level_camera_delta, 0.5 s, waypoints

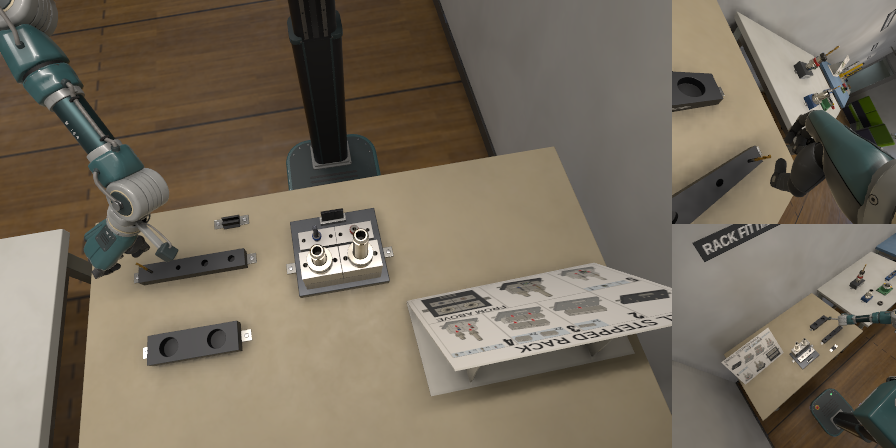R -461 752 233, -19 97 11, -77 -8 -63, 14, tips 17 26 107, 17 68 108, 6 43 74, -10 40 66, -21 39 59. Base. Camera 869, -5 93 37, 100 5 0

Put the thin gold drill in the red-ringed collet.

R499509500500500500495t500505500i501495500m500500500r500500500l500500500 B500500500
